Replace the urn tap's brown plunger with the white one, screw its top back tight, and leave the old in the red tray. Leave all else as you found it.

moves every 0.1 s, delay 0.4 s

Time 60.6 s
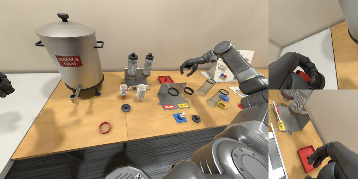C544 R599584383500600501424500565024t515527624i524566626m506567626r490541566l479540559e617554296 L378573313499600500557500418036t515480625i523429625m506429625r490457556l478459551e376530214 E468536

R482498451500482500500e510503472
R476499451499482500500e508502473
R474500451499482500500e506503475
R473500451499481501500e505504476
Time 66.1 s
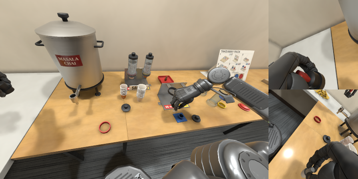C544 R563598322500600500401500488005t515535624i524556625m506555625r490540560l478540554e629558263 L378573313499600500557501418036t514480625i523429625m506429625r490457556l478459551e376530215 E468536

R448486499500501500500t500507499m500497499
R448486499t500505499r500501499l501500500
R449486499500501501500r500501500
R448486499501503501500i499497499
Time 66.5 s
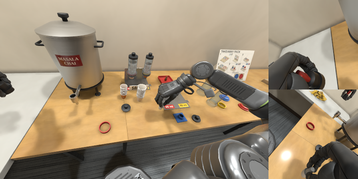C544 R543594322500600500401500488005t516535624i524556625m506555625r490541558l478541553e625557280 L378573313499600500557501418036t514480625i523429625m506429625r490457556l478459551e376530215 E468536

R449486499501506501500t501506498r500500501
R449486499500509501500t501507498e462488538
R449486499500512500500t501508497i500496498r499500500
R449486499501515500500m499496498r499500499l500500499
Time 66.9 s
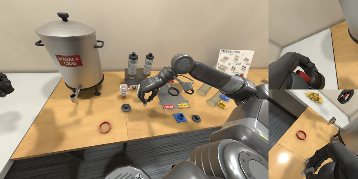C544 R521588322500600499401500489005t515535625i524556625m507555625r490542557l479541552e615554300 L378573313499600500557500418036t514480625i523429625m506429625r490457556l478459551e376530214 E468536

R449487499500517501500r500501498
R449486499500518501500i499496499
R449486499500519500500e445479521
R450486499501519500500e445476515
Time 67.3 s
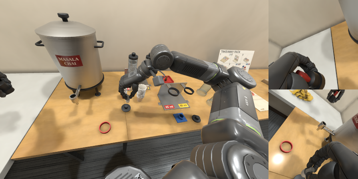C544 R495582322501600500400501505005t516535624i524556625m507555625r490542558l479541552e597549318 L378573313499600500557501418036t514480625i523429625m506429625r490457556l478459551e377530214 E468536

R450486499501518501500e443477509
R449486499500518501500
R449487499500519500500
R450487500501519500500
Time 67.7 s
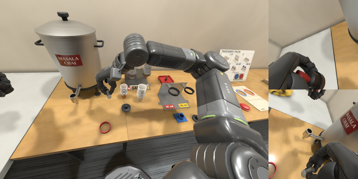C544 R475577322500600499404501528005t516536624i524556625m506555625r490543556l478541551e575541329 L378572313499600500557501418036t514480625i523429625m506429625r490457556l478459551e377530214 E468536

R451487500501518501500
R459495499500516501500e451488489
R469503499500514501500
R484511500501510500500 L502498499
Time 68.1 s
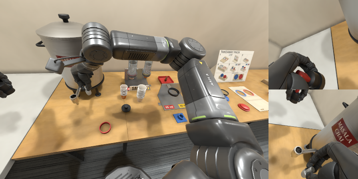C544 R449571322501600500417501556005t516536624i524556625m506555625r490543556l478541551e549533332 L378573313499600500557500418036t514480625i523429625m506429625r490457556l478459551e377530214 E468536

R496515500501506500500
R502510500500503501500
hold
R502499500t500507498i499495498m500497499
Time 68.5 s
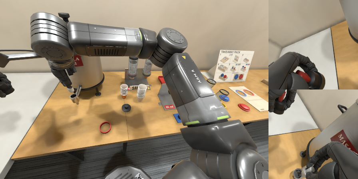C544 R434569322500600500431500572005t516536624i524556625m506555625r490543556l478541551e528527327 L378573313500600500557500418036t514480625i523429625m506429625r490457556l478459551e377530214 E468536

hold
hold
hold
R503499500
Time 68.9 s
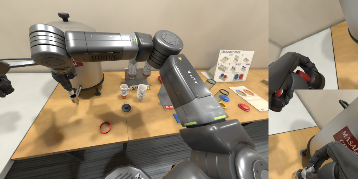C544 R433574322500600500436500576005t516536624i524556625m506555625r490543556l478541551e525529327 L378573313500600500557500418036t514480625i523429625m506429625r490457556l478459551e377530214 E468536

hold
R503499499
hold
hold
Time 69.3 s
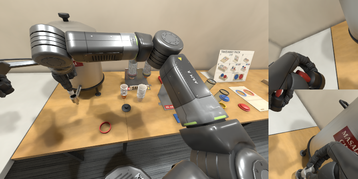C544 R433574322500600500435500576005t515535624i524555625m506555625r490543556l478541551e525529327 L378573312500600500557500418036t514480625i523429625m506429625r490457556l478459551e377530214 E468536

hold
R501500500
R501502500
R501504500
R502505500
R502505499
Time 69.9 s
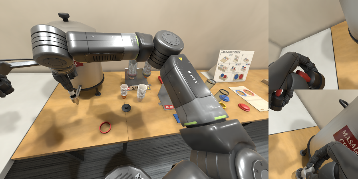C544 R433574322500600500435500576005t515535624i524555625m506555625r490543556l478541551e526529328 L378573312500600500557500418036t514480625i523429625m506429625r490457556l478459551e377530214 E468536

R502504499
R501504500
R501504500
R501505500
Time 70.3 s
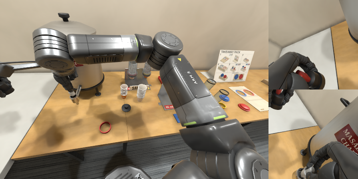C544 R433576322500600500435500576005t515535624i524555625m506555625r490543556l478541551e526530328 L378573313500600500557500418036t514480625i523429625m506429625r490457556l478459551e377530214 E468536

R501505500 Lt500482496m501507498
R502504500
R502504499
R502505499
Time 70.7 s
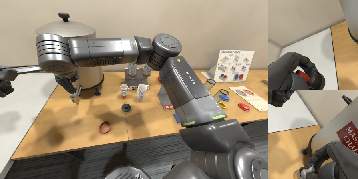C544 R433578322500600500435500576005t515535624i524555625m506555625r490543556l478541551e526531328 L378573313500600500557500418036t514480625i523429625m506429625r490457556l478459551e377530214 E468536

R501505499
R501504500
R501504500 Lt503482496
R502503500e498499499
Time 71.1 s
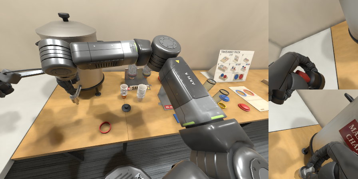C544 R433581322500600500435500576005t515535624i524555625m506555625r490543556l478541551e526533329 L378573313500600500557500418036t513479624i523429625m507429625r490457556l478459551e377530214 E468536

hold
hold
hold
hold
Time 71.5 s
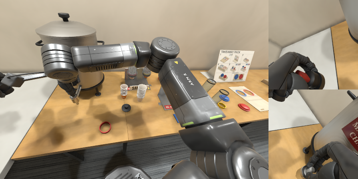C544 R433583322500600500435500576005t515535624i524555625m506555625r490543556l478541551e525534329 L378573312500600500557500418036t513479624i523429625m507429625r490457556l478459551e377530214 E468536

Rt500504499i499497499m500498499
Rt500501500i500499500m500499500
Rt500499500i500501500m500501500
Rt500499500i500502500m500502500
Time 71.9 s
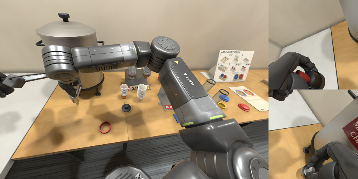C544 R433584323500600500435500576004t515535624i524555625m506555625r490543556l478541551e525533329 L378573313500600500557500418036t514480624i523429625m507429625r490457556l478459551e377530214 E468536

Rt500498500i500503500m500503500
R501498499t500497500i500503500m500503500 Lt503482496
R501488499t500492500i500508500m500510500r500499502l500499502
R504478500t500488500i500513500m500515500r500500504l500499503 L503498500
R518476504t500488500i500514500m500515500r500499505 L509498501500497500500
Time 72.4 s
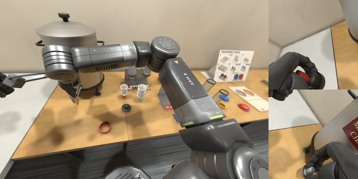C544 R433584323500600500435500576007t515534624i524557625m506556626r490543556l478541551e525533329 L378573313500600500557500418036t514480624i523429625m507429625r490457556l478459551e377530214 E468536

R533479509t500493500r500499503l501499505 L518498502500493500500
R545484512r500497504e543494507 L528498504500489500500
R552489513t500499500l500499504e548498505 L535498506500486500500
R554491513r500499503e551503503 L539498506500484500500
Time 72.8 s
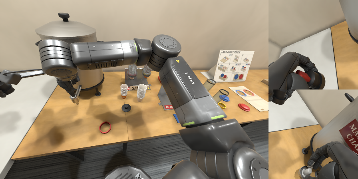C544 R434579322500600500435500576025t515526624i524565625m506566626r490542558l478541553e526531328 L378573313500600500557500418036t515480625i523428625m507429625r490457556l478459551e377530214 E468536

R552491514e553505500 L541497506500483500500
R552492514r500500502e552506496 L542499506499482500500
R553492513r500500501l501500501e553508493 L542498507499482500500e527486536
R552492513e552510489 L541497507500482500500e528487533
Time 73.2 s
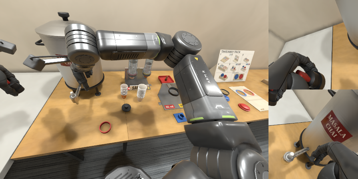C544 R451572327499600500436499576041t515519624i524574625m506575626r490540563l479539558e544529331 L389573314500600500569500428036t515480625i523428625m507429625r490457556l478459551e380526221 E468536

R552491513e551511486 L542497506500482500500e531490534
R548492512e544512484 L541499505500482500500e532495534
R541493510 L539499506500482500500e534496532
R531495507 L534501505500484500500
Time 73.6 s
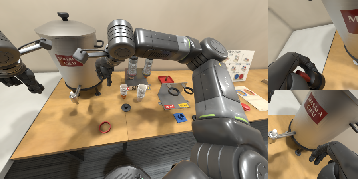C544 R471569332499600500435499576041t515519624i524575625m506575626r490540566l478539559e568532329 L404572317500600500584500446036t515480625i523428625m507429625r490457556l478459551e389520234 E468536

R521495505 L527504504500486500500
R510497502 L515510501500489499500
L505513499500493499500
L500509498
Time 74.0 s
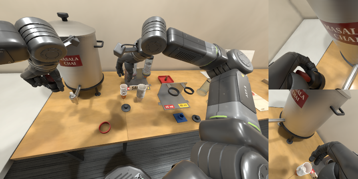C544 R494566339499600500435499576041t515519624i524575625m506575626r490540566l479539560e588537322 L424572320499600500597500474036t515480625i523428625m507429625r490457556l478459551e403517249 E468536

L499502499500499500500
hold
hold
hold
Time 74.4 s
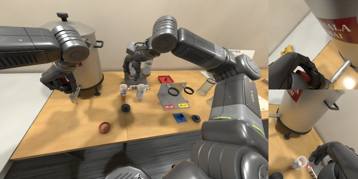C544 R500566340499600500435500576041t515519624i524575625m506575626r490540566l479539560e592539319 L432576321500600500600500491036t515480625i523428625m507429625r490457556l478459551e410519256 E468536

hold
R499498498
R498498498 L498499499
R498498498
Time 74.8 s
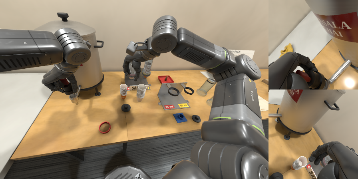C544 R500566340500600500435500576041t515519624i524575625m506575626r490540566l479539560e593539320 L432577322500600500600500492036t515480625i523428625m507429625r490457556l478459551e411519256 E468536

hold
hold
hold
L500500497
L501502497
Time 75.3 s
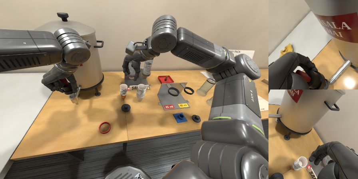C544 R500565340500600500435500576041t515519624i524575625m506575626r490540566l479539560e592539320 L432577322500600500600500492036t515480625i523428625m507429625r490457556l478459551e410519256 E468536

L501504497
L500504498
L500504499t503482496i499510498m499508498
L500505499
L500505498
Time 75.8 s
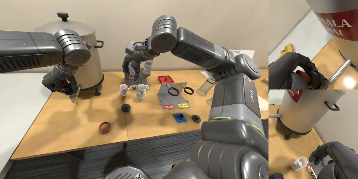C544 R500565340500600500435500576041t515519624i524575625m506575626r490540566l479539560e592539320 L432578321500600500600500492036t515480625i523428625m507429625r490457556l478459551e410520256 E468536

L499504498
L499504499
L500505499
L500505499t500482496
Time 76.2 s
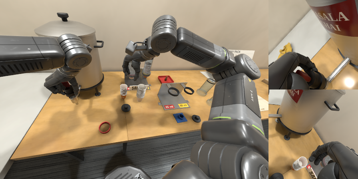C544 R500565340500600500435500576041t515519624i524575625m506575626r490540566l479539560e592539320 L432580321500600500600500492036t516480625i524428625m506429625r490457556l478459551e410521257 E468536

L500504498
L500504498
L499505499
L499505499
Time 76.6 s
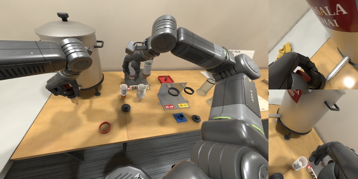C544 R500565340500600500435500576041t515519624i524575625m506575626r490540566l479539560e592539320 L432583321500600500600500492036t516480625i524428625m506429626r490457556l478459551e410522257 E468536

L500504498e501499500
L500499499e501499500
Le500504502
hold
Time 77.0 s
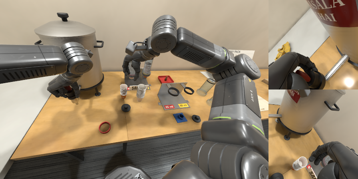C544 R500565340500600500435500576041t515519624i524575625m506575626r490540566l479539560e592539320 L432585321500600500600500492035t515479625i524428625m506429626r490457556l478459551e409523258 E468536

hold
L500499498
hold
hold
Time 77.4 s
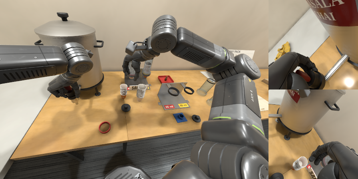C544 R500565340500600500435500576041t515519624i524575625m506575626r490540566l479539560e592538320 L432585321500600500600500492035t514479624i524428625m506429625r490457556l478459551e409523258 E468536

L500499498500506500500
L499499498500514500500
L499499499501524500500
L499499499501534499500e478496480
L499499499500542499500
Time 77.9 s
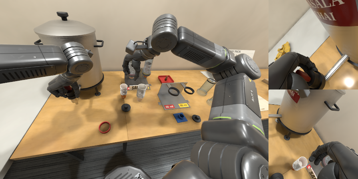C544 R500565340500600500435500576041t515519624i524575625m506575626r490540566l479539560e592538320 L432585321500600500600500492035t514479624i524428626m506429625r490457556l478459551e409523258 E468536

L499500499500548500500
L499500500500551500500e466511468
L500500500500552499500
L500500500500549499500
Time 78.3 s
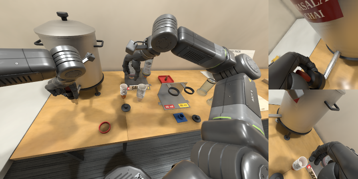C544 R500565340499600500435500576041t515519624i524575625m506575626r490540566l479539560e592538320 L432585321500600500594500465035t515479624i524428626m506429625r490457556l478459551e402522252 E468536

L500499500501546499500e479520479
L500499500501544500500
L500499500501543500500
L500499500500543500500
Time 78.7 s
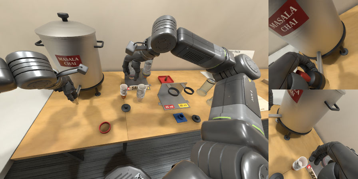C544 R500565340500600500435500576041t515519624i524575625m506575626r490540566l479539560e592539320 L432586322500600499538499407035t515479624i524428626m506429626r490457556l478459551e389527239 E468536

L501499500500544500500e498538511
L501499500500545500500e504542519
L500500500500548500500
L501500499500550500500
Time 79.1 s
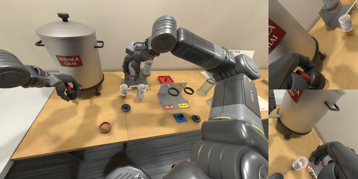C544 R500565341500600500435500576041t515519624i524575625m506575626r490540566l479539560e592539320 L432586322500600500472500404035t515479624i524428626m506429626r490457556l478459551e382536233 E468536

L501499499500548500500
L501499499500543500500
L501500498500534500500e524494527
L501499498500525501500t499482496
